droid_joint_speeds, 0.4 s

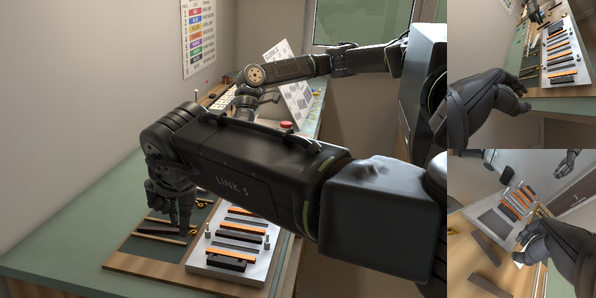R joints 67 57 -77 98 108 -63 -60, 474 -184 79, 0 0 -100, -3 100 0, 20, tips 12 23 104, 20 56 105, 5 56 105, -8 34 56, -18 33 50. L joints 109 82 -112 113 109 -53 -31, 452 303 173, 0 0 -100, -57 82 0, 19, tips 13 -24 104, 20 -55 105, 6 -55 105, -8 -33 55, -18 -33 50. Torso joints 747. Base. Camera 248 750 514, 27 -87 -41, -96 -30 0

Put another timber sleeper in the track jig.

[-0.15, 0.04, 0.06, -0.35, 0.12, -0.09, -0.46, 0.75, 0.000, 0.000, 0.000, 0.000, 0.000, 0.000, 0.000, 0.000, 0.000, 0.000, 0.000, 0.000, 0.000, 0.000, 0.000, 0.00, 0.00, 0.00, 0.00, 0.00, 0.00, 0.00, 0.77, 0.000, 0.000, 0.000, 0.000, 0.000, 0.000, 0.000, 0.000, 0.000, 0.000, 0.000, 0.000, 0.000, 0.000, 0.000, 0.000, 0.000, 0.000, 0.000]
